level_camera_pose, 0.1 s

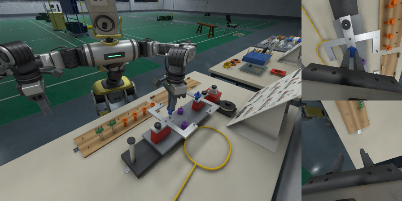R -396 335 411, 1 100 0, 54 0 -84, 50. L 91 358 459, -1 100 -1, -30 0 95, 13. Base. Camera 559, 1 58 81, 100 -1 0
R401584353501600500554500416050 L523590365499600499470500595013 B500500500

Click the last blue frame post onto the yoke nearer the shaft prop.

L523590365500600499470501595000
